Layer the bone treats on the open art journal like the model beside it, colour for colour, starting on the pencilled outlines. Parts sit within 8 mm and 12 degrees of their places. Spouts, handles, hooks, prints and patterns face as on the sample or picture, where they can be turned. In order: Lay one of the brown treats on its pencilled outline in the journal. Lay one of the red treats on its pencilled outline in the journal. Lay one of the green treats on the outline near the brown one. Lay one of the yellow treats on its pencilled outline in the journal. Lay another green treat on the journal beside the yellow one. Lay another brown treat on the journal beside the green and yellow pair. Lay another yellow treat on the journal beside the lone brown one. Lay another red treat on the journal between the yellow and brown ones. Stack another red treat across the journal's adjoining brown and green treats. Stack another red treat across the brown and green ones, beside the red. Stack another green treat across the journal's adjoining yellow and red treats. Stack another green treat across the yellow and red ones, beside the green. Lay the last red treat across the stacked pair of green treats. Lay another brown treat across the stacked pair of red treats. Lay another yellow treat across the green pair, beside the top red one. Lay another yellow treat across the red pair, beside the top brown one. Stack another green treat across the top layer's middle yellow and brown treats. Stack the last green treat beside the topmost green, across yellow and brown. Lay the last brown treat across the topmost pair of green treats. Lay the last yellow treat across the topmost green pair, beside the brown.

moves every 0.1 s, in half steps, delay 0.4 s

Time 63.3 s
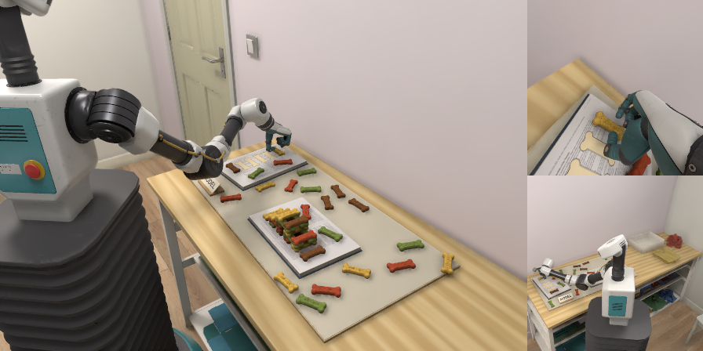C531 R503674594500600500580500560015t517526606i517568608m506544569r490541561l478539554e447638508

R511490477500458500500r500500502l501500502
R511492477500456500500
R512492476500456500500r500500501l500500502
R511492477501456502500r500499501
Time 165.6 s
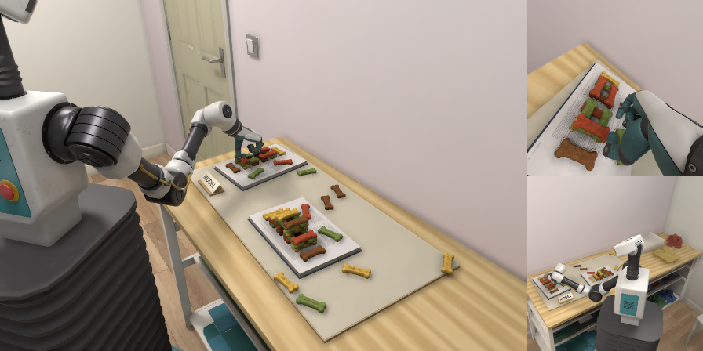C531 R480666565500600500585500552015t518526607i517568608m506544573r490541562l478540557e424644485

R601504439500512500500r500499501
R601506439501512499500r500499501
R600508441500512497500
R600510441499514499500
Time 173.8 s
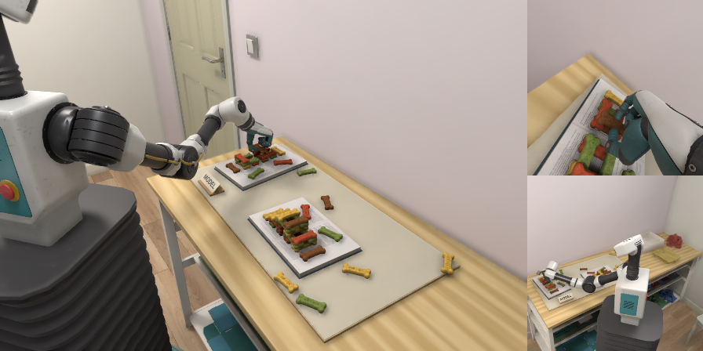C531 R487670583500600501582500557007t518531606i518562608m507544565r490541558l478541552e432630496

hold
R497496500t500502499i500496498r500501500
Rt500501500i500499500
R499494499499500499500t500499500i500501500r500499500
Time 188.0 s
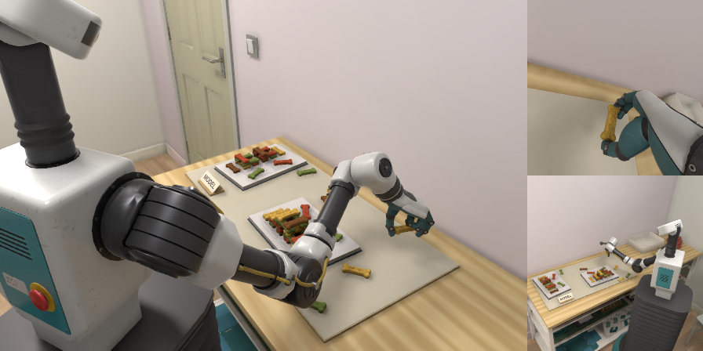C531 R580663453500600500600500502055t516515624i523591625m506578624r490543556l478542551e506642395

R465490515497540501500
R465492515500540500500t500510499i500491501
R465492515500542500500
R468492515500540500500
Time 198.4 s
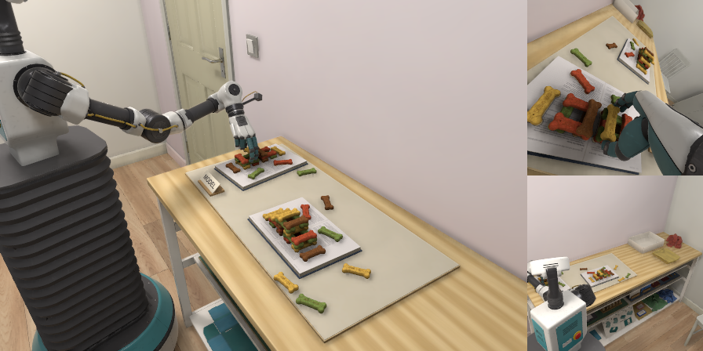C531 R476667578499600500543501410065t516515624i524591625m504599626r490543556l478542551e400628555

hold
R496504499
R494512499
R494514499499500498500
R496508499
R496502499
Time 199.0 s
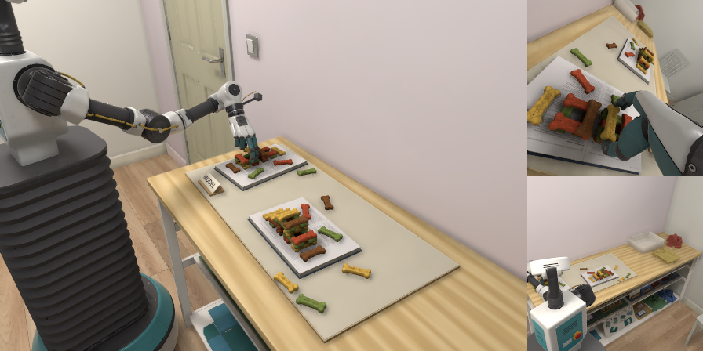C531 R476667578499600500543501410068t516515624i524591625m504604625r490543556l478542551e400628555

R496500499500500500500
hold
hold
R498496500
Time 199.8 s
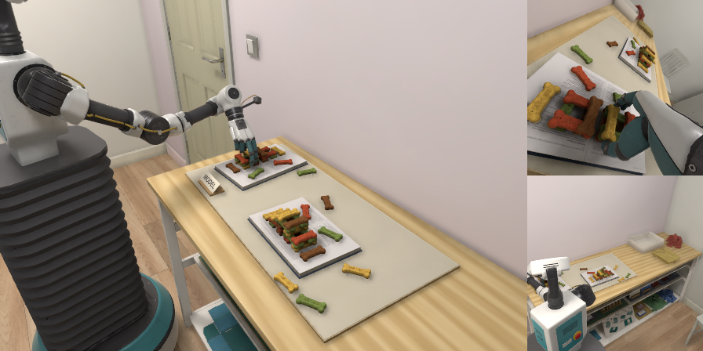C531 R476671578500600500543500410068t516515624i524591625m504604625r490543556l478542551e399629555

Rt500501500i501504500
Ri500503500
Ri498502500
Rt500501500i498502500
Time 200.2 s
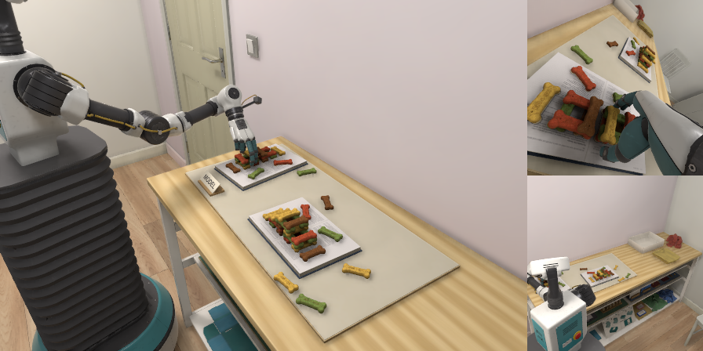C531 R476671578500600500543500410078t514504624i523591626m504604625r490543556l478542551e399629555

hold
Ri499502500
Rt500499500
Ri500502500
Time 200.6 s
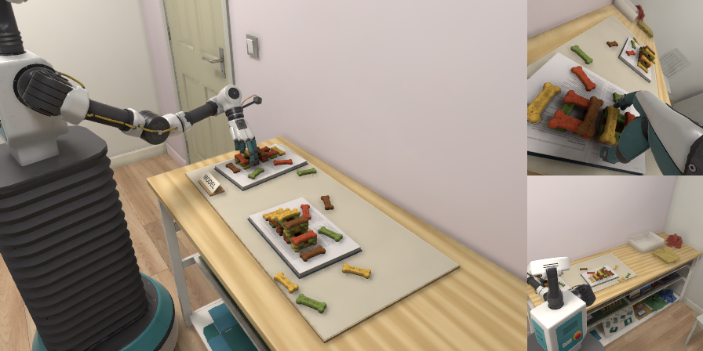C531 R476671578500600500543500410079t514505624i522595626m504604625r490543556l478542551e399629555

hold
R498494501i500502499
R496486501
R496474501i500501500
R496462499i500499500
R498454500
R498456500i500501500
R498464500i500499500
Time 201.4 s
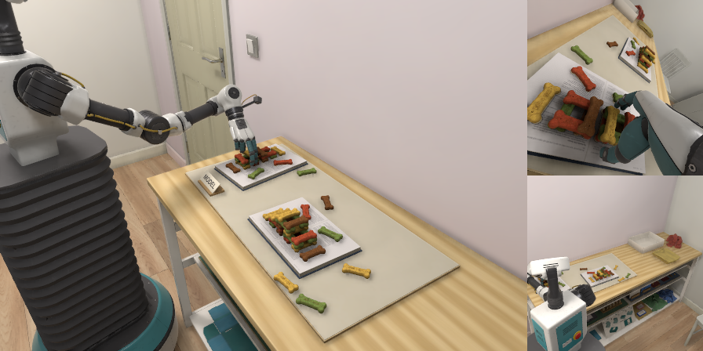C531 R476670578500600500543500410082t514504624i521599625m504604625r490543556l478542551e399629555

R496480499i500499500
Ri500500501
Ri500499500
Ri500501500
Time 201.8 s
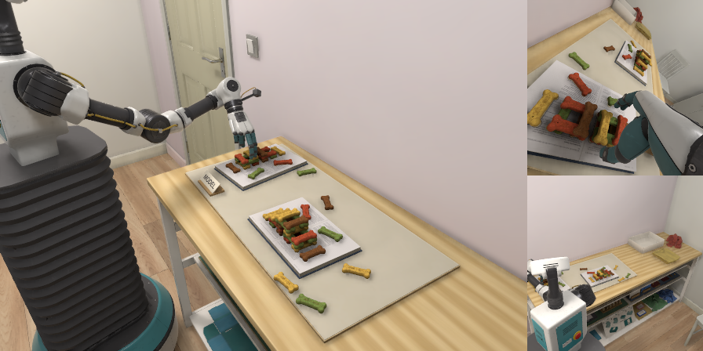C531 R476663578500600500543500410082t514504624i521599625m504604625r490543556l478542551e400627555

hold
hold
Rt501494500r500499502l500499501
Ri501500500m501499500r500498504l501498505
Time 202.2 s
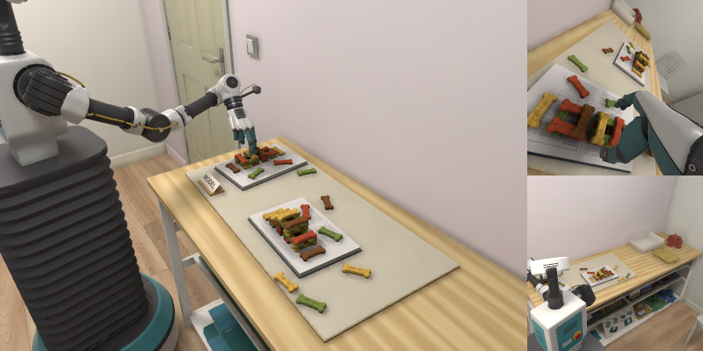C531 R476661578500600500543500410081t514504624i521597626m504604625r490543556l478542551e400627555

Rt501490500i502502500m502503500r500497505l500499504
Rt501488499i502503500r500499506l501498504
Ri501503499r500499504l500499504
Ri501504499r500500504l501499504
hold
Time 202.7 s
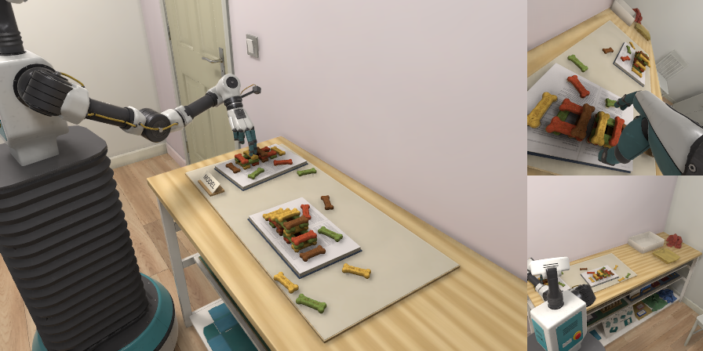C531 R476661578500600500543500410088t514499624i522600625m505603625r490541559l479540554e400627555

hold
hold
R502492492500496500500t500505501i500494501m500493500
R507488481502492500500t500511501i500488501m500487500
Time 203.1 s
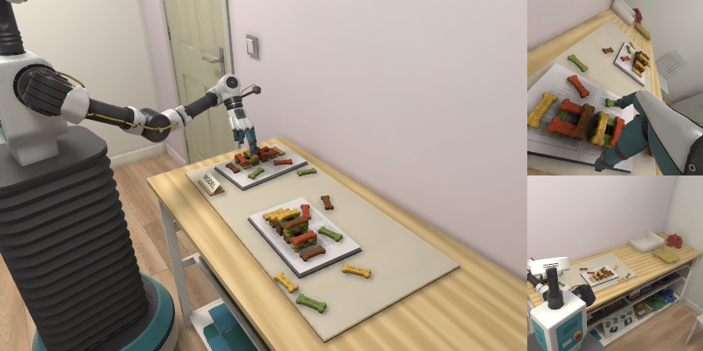C531 R476661578500600500543500410096t515488623i523603625m506606625r490540565l479539558e400627555

R516482461502486500500t500508501i500494500
R524478444500480498500t500506500i500496500
R533476426499474498500t500503500
R541476413500468500500t500508501i500495501m500497501r500500499l500501499
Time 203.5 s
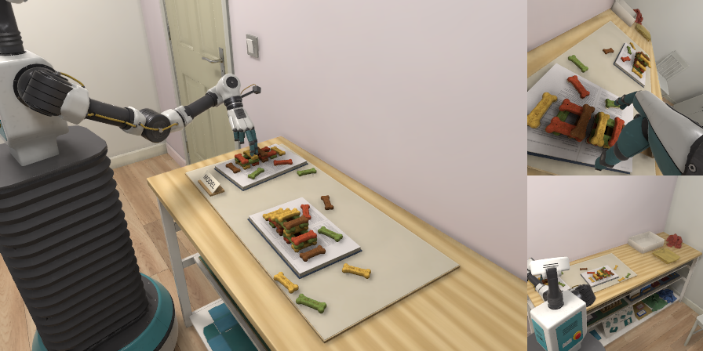C531 R476660577500600500544500410096t515491624i524601625m506602625r490540566l479539559e400627555

R542476406500464500500t500503500i500499500m500498500r500500501l500500501
R545480402500462500500t500499500i500499500m500501500l500500501
R545486402498464500500m500502500
R544490406498466500500
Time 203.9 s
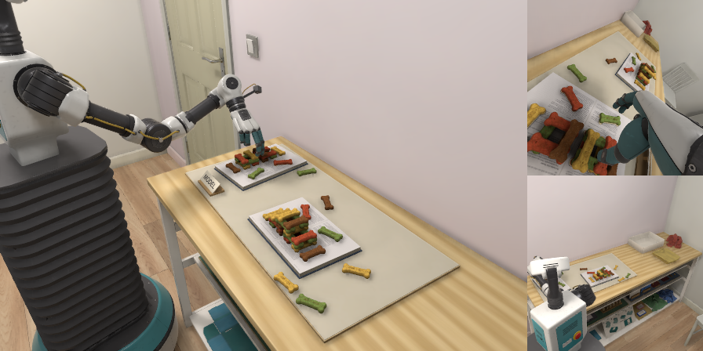C531 R482657565500600500556500417079t515500624i524595626m506593625r490540566l479539559e402633548

R538494417500468498500
R530496431500474498500
R521498452500480500500
R512498470500488500500
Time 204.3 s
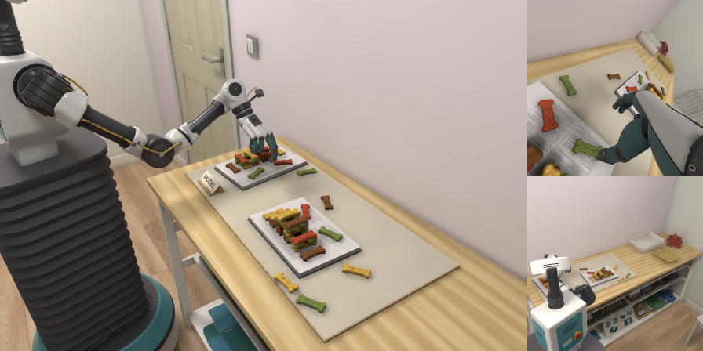C531 R491654546500600500575500434078t515501625i524593626m506593625r490540566l479539560e407638531

R506496485
hold
hold
hold
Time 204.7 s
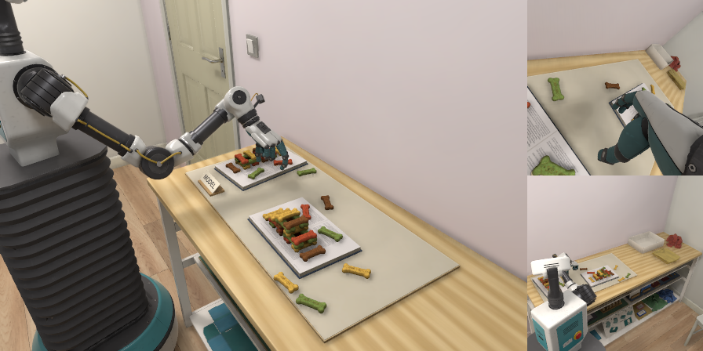C531 R497654534500600500585501448078t515500625i524593626m506594625r490540566l479539560e411640515

hold
hold
R496498499
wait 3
B500498498
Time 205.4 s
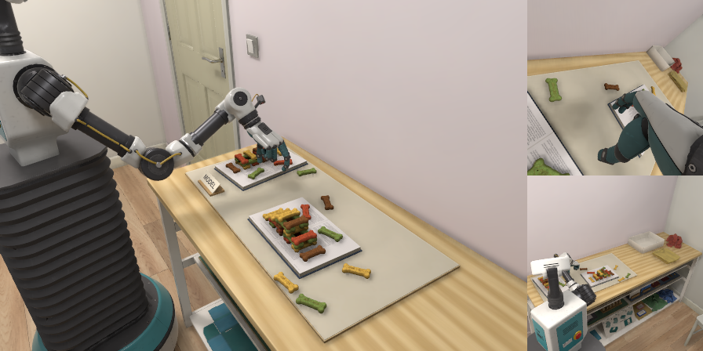C531 R498654533500600501586500449078t515500625i524593626m506594625r490540566l479539560e411639512

B498492490
R498498500 B496483480
B495473470
B493466461
B491461454
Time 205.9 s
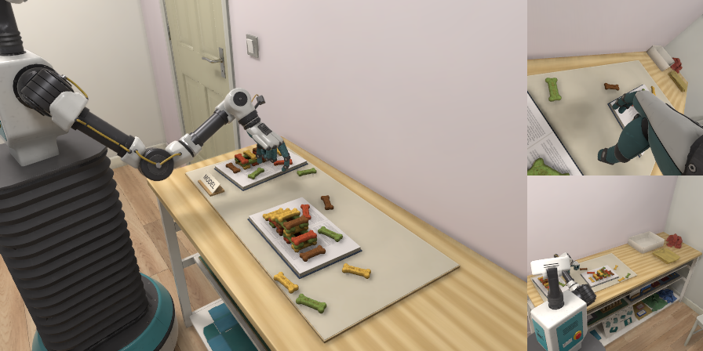C531 R498654532500600501586500448078t515500625i524593626m506594625r490540566l479539560e411640512

B490457450
B490456449
B490457449
B491459451
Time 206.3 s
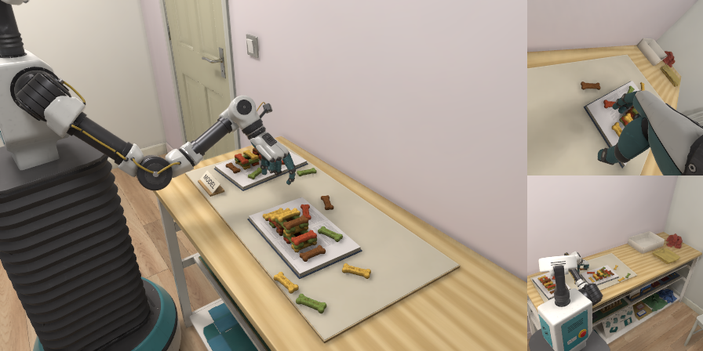C531 R503655508500600500581500441078t515500625i524593626m506594625r490540566l479539560e414640494

B492463456
B494469465
B495477473
B497486483
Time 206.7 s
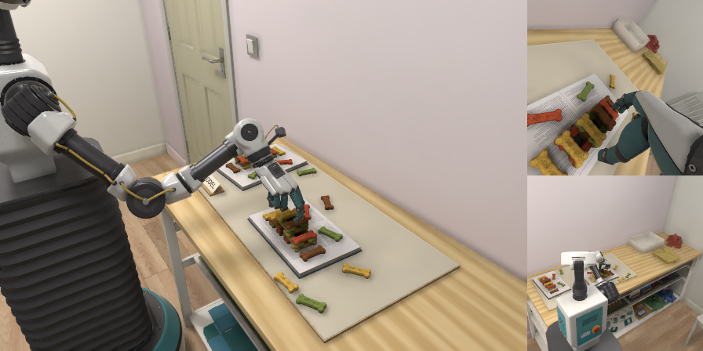C531 R506655463500600501571501430078t515500625i524593626m506594625r490540566l479539560e416640464

hold
hold
hold
hold
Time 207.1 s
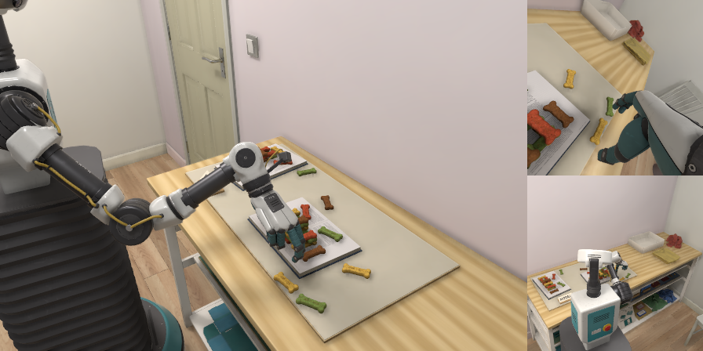C531 R504655430500600501563501422078t515500625i524593626m506594625r490540566l479539560e415640442

hold
hold
hold
hold
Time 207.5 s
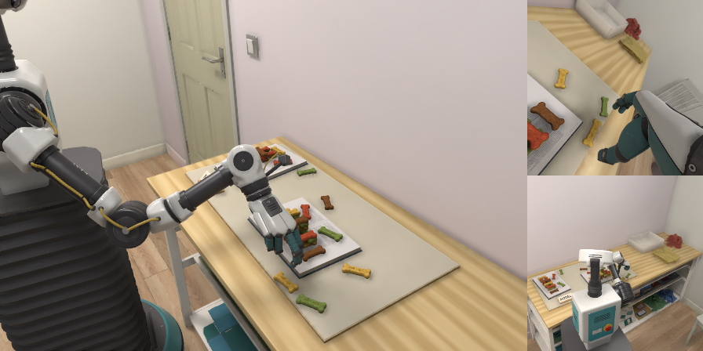C531 R503654429500600500562500422078t515500625i524593626m506594625r490540566l479539560e415640440

R498498502
R498506502
R498518500
R498534502
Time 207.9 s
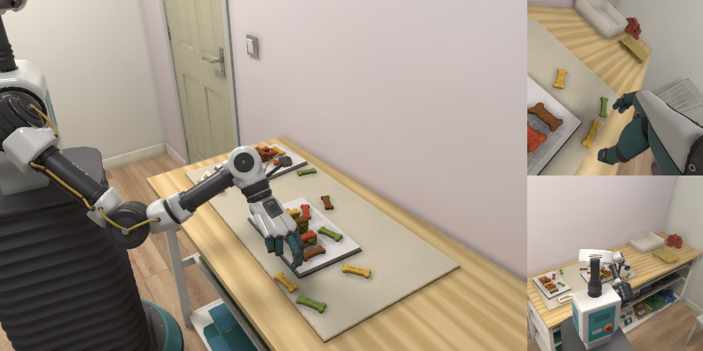C531 R503655427500600501562501422078t515500625i524593626m506594625r490540566l479539560e414640439

R500546502
R502556504498498498500
R502560504
R500556502
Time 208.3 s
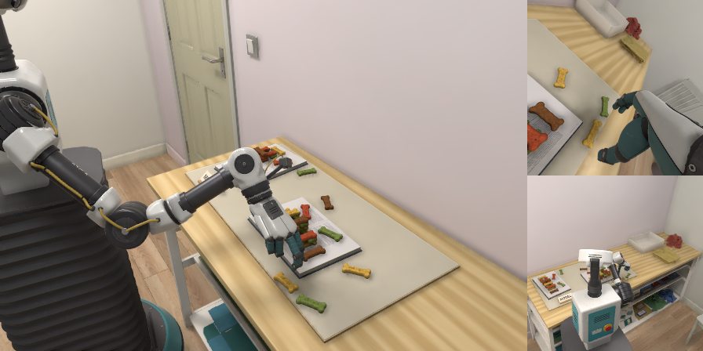C531 R503657428500600501562500422078t515500625i524593626m506594625r490540566l479539560e414640439

R498548502500500500500
R498538500
R498530502
R498518500
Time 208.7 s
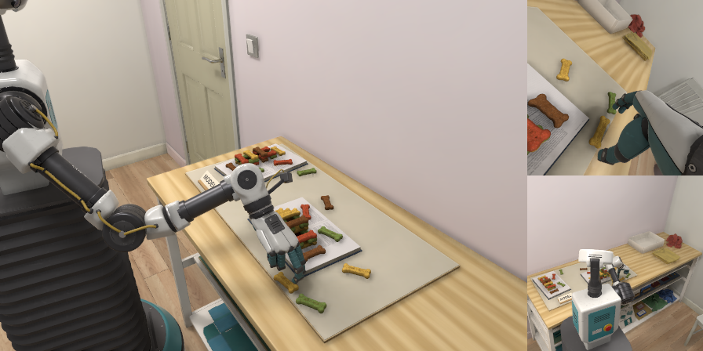C531 R504668428500600500563500422078t515500625i524593626m506594625r490540566l479539560e411643440

R498512502
hold
hold
Rt500504500i500497500m500495500
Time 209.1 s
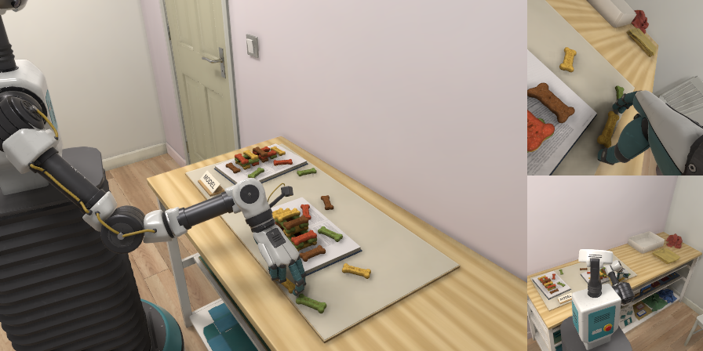C531 R504677428500600500563500422078t515500625i524593626m506594625r490540566l479539560e409645441

hold
Ri500496500
Rt500506500i500497500m500495500
Ri500496499
Rm500495500
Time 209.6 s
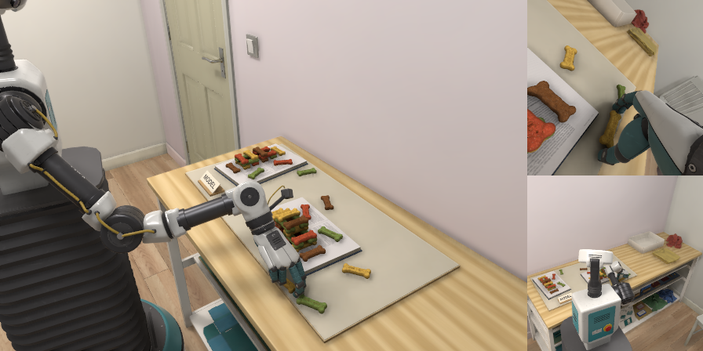C531 R505678428501600500563499422077t515500624i524591626m506593625r490540566l479539560e409645441

Rt500507500i500495500m501500500
Ri500494500
Rt500507500i500494500
Rt500504500i500499500m500499500
Rt500509501i500498501m500496501r500500498l500500499
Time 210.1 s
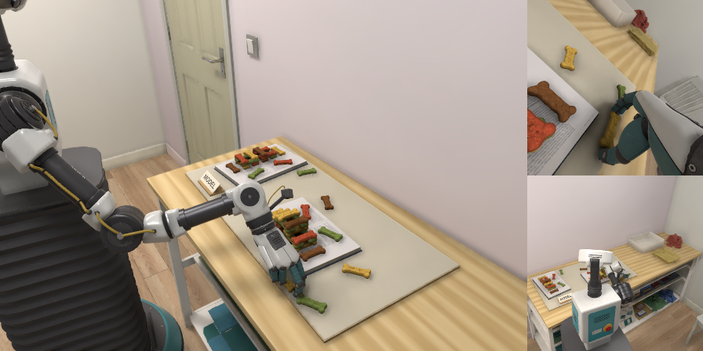C531 R505678428500600500563499422072t515502624i524586625m506592625r490540566l479539560e409645441

Rt501513500i499496500m500494500r500500497l501500497
Rt501515500i499495500m500493500
R496504500i499493500r500500497l501501497
Rt501515500i500491499r500500497l501500497
Ri500490499r500500497
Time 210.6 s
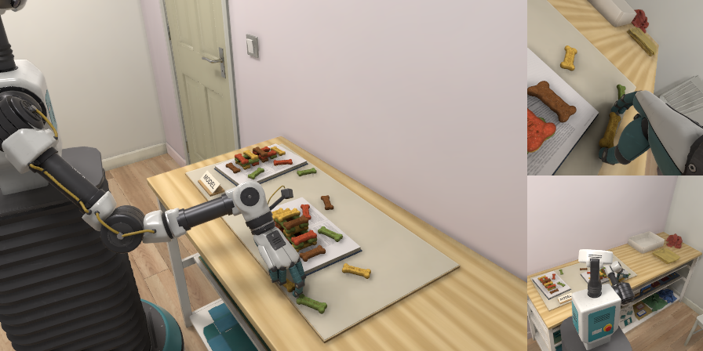C531 R505678428501600500563499422069t515503624i524584626m506592625r490540565l479539559e409645441

Rt501515500r500500497l500500498
hold
R496500500r499500497l500501498
R496496500
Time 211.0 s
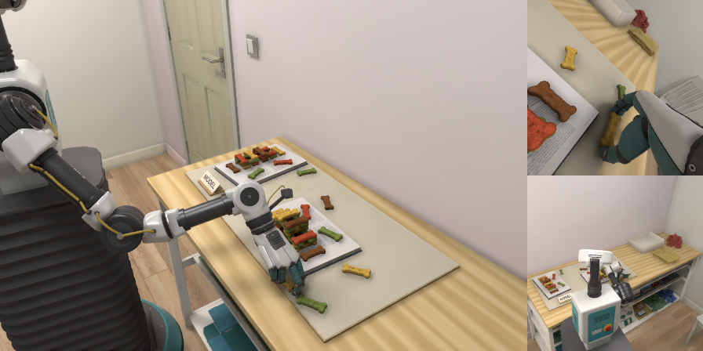C531 R505678428501600500563500422066t515505624i524584625m506587625r491540562l480539555e409645441

R496490500500500502500
R496486500t502515500m500498500r500501499l500501499
R498476500500498500500
R498468502500494498500
R498462502500488498500i498489500r500501499l500501499
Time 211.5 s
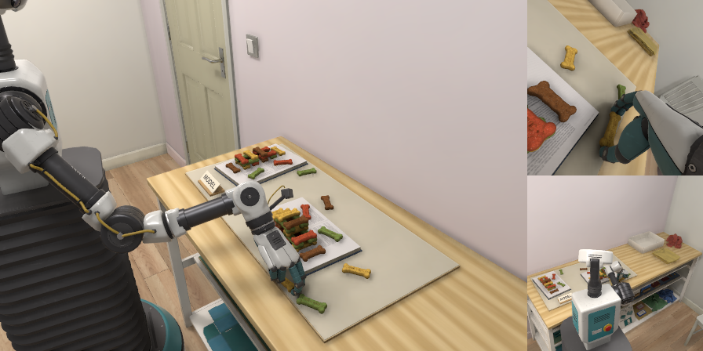C531 R505678428500600500563500422065t515505624i524584625m506586625r490540558l479540552e409645441

R496464502500478500500
R496470502500470500500
R496478502500464500500r500502499
R496482502500460500500
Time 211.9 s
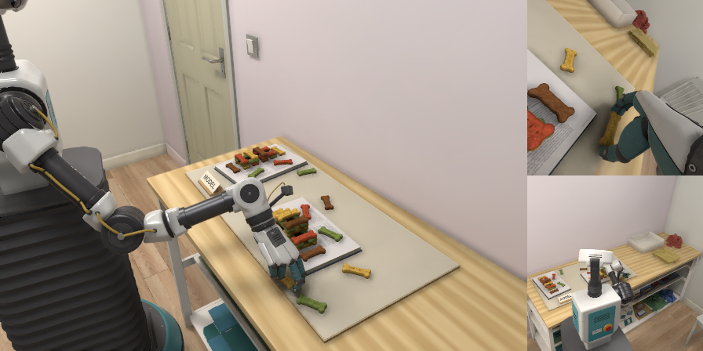C531 R504674428500600500564500423065t515506624i525585625m506587625r490541557l479541552e410644440

R498484502500458500500
R496484502500456500500
R496484502500458500500
R496484502500458500500
